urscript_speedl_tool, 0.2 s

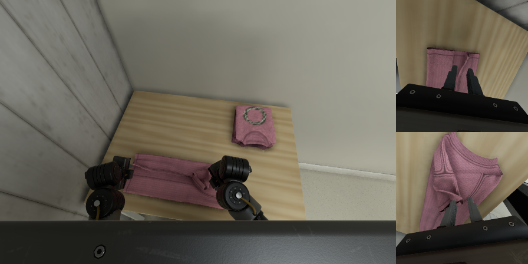R 69 737 218, -18 98 7, 50 16 -85, 27. L -282 725 270, -3 91 42, 18 -41 90, 24. Base. Head 0 58. Camera 827, 0 85 53, 100 0 0

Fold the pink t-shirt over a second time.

speedl(in_tool([-0.001, -0.014, 0.016, -0.16, 0.00, -0.66]), a=5) # right
rq_move(192) # right
speedl(in_tool([0.000, 0.000, 0.000, 0.00, 0.00, 0.00]), a=5) # left
rq_move(200) # left
set_base([0.000, 0.000, 0.00])
set_head([0.00, 0.00])
